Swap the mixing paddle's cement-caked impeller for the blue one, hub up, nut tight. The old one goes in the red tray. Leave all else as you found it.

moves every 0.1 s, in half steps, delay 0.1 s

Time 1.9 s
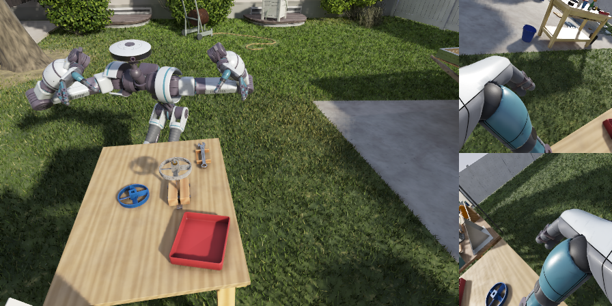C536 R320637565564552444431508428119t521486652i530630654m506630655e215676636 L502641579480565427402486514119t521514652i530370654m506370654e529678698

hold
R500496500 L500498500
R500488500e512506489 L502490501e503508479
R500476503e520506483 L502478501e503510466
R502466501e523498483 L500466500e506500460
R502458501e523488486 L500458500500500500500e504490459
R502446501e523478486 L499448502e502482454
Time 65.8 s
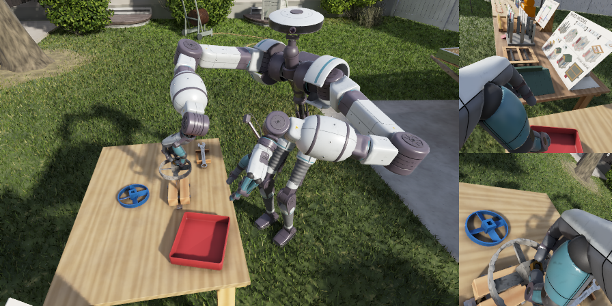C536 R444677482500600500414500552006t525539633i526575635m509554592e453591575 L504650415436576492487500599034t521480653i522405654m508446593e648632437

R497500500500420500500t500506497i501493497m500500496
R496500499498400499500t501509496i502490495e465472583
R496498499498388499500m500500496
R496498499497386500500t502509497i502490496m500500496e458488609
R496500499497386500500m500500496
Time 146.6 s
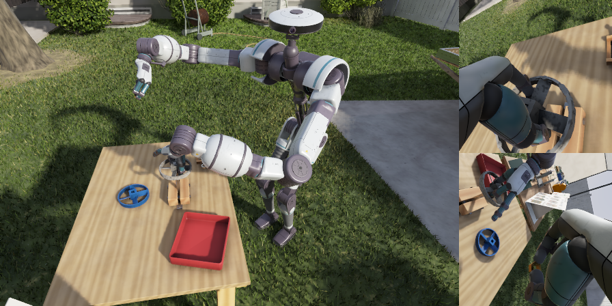C536 R393632546450582472538491408004t524539633i527572636m509556578e443623684 L444686480500600500571500430085t527469654i531414655m506311626e564669459

Lt502496498i498504499
hold
L502498504
hold
L500494503500496500500
L500490503500494500500
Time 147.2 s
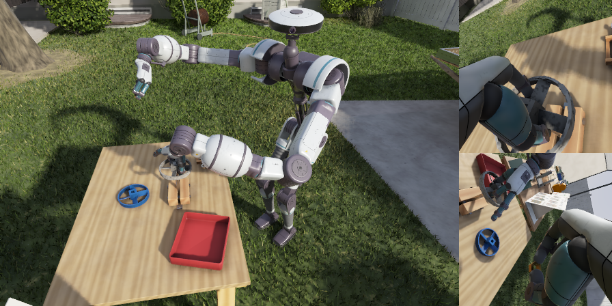C536 R393632546450582472538491408004t524539633i527572636m509556578e443623684 L444686480500600500571500430085t528469653i529417654m506311626e564669459

L500486503500492500500
L500484503500494500500i502496501
Li502494501
L502488504i503492502
L500490506498498499500i501495501
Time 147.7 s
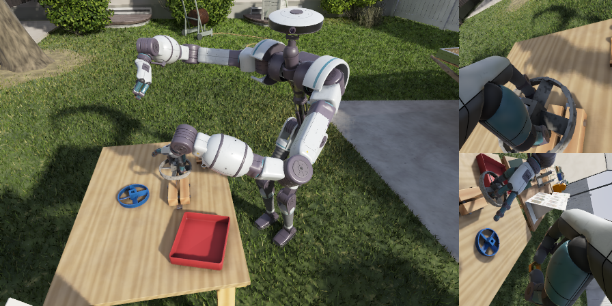C536 R393632546450582472538491408004t524539633i527572636m509556578e443623684 L444685480500600500574501433088t527470653i531411655m506311626e565669458

Li499501500
Li498506499
hold
Lt500508500i499494499
Lt500512500i499492499
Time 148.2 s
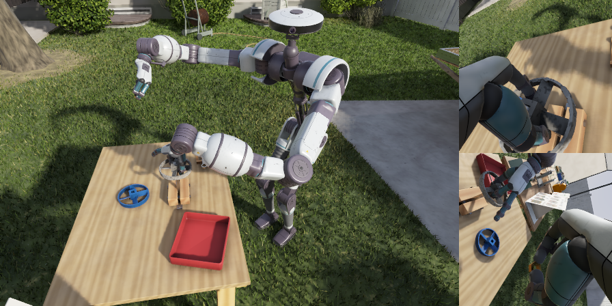C536 R393632546450582472538491408004t524539633i527572636m509556578e443623684 L444684480500600500574500433090t527472653i530413655m506311626e565669458

Lt500514499i500492498
Lt500511500i500495500
Lt500499500i500498500
Lt500495501i500500501
Lt501493500
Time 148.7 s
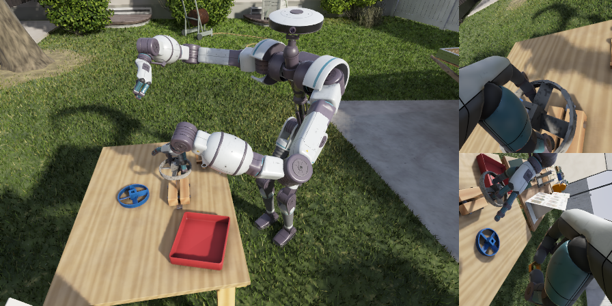C536 R393632546450582472538491408004t524539633i527572636m509556578e443623685 L444684480500600500574500433104t526483653i529404654m506311626e565669458

hold
hold
hold
L498504499500506500500
L497506497500512500500t500501501
L493508496500518500500t500502501
